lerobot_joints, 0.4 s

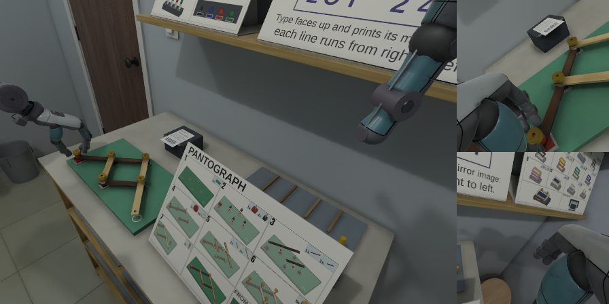R joints 149 38 -81 117 -92 115 -78, 590 -99 522, 0 -1 -100, 87 -50 0, 119, tips 21 -14 152, 30 130 154, 6 130 155. L joints 99 126 -100 111 101 -27 -14, 310 765 67, -1 -1 -100, -98 -17 1, 27, tips 21 -34 153, 34 -82 154, 9 -82 154. Torso joints 435. Base. Camera 334 -136 609, 48 66 -58, 83 -56 6
{"right_j1.pos": 148.8, "right_j2.pos": 38.2, "right_j3.pos": -81.2, "right_j4.pos": 116.7, "right_j5.pos": -91.6, "right_j6.pos": 115.1, "right_j7.pos": -78.0, "right_grip.pos": 100, "right_thumb_x.pos": 21.3, "right_thumb_y.pos": -13.6, "right_thumb_z.pos": 151.9, "right_index_x.pos": 29.9, "right_index_y.pos": 129.6, "right_index_z.pos": 153.6, "right_middle_x.pos": 5.8, "right_middle_y.pos": 130.3, "right_middle_z.pos": 154.5, "left_j1.pos": 99.1, "left_j2.pos": 126.4, "left_j3.pos": -100.1, "left_j4.pos": 110.9, "left_j5.pos": 101.1, "left_j6.pos": -27.2, "left_j7.pos": -13.8, "left_grip.pos": 23, "left_thumb_x.pos": 21.1, "left_thumb_y.pos": -34.5, "left_thumb_z.pos": 152.6, "left_index_x.pos": 34.1, "left_index_y.pos": -82.2, "left_index_z.pos": 154.3, "left_middle_x.pos": 8.8, "left_middle_y.pos": -81.8, "left_middle_z.pos": 154.3, "t1.pos": 434.8, "forward.pos": 0.0, "left.pos": 0.0, "turn_left.pos": 0.0}

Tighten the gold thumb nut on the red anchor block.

{"right_j1.pos": 148.7, "right_j2.pos": 38.2, "right_j3.pos": -81.2, "right_j4.pos": 116.8, "right_j5.pos": -91.6, "right_j6.pos": 115.0, "right_j7.pos": -77.9, "right_grip.pos": 100, "right_thumb_x.pos": 21.2, "right_thumb_y.pos": -13.5, "right_thumb_z.pos": 151.9, "right_index_x.pos": 30.0, "right_index_y.pos": 129.5, "right_index_z.pos": 153.6, "right_middle_x.pos": 5.7, "right_middle_y.pos": 130.2, "right_middle_z.pos": 154.5, "left_j1.pos": 96.7, "left_j2.pos": 127.1, "left_j3.pos": -99.8, "left_j4.pos": 116.6, "left_j5.pos": 67.2, "left_j6.pos": -27.1, "left_j7.pos": 33.9, "left_grip.pos": 23, "left_thumb_x.pos": 21.3, "left_thumb_y.pos": -34.3, "left_thumb_z.pos": 152.7, "left_index_x.pos": 34.1, "left_index_y.pos": -82.3, "left_index_z.pos": 154.2, "left_middle_x.pos": 9.5, "left_middle_y.pos": -82.5, "left_middle_z.pos": 154.2, "t1.pos": 435.7, "forward.pos": 0.0, "left.pos": -0.1, "turn_left.pos": 0.0}
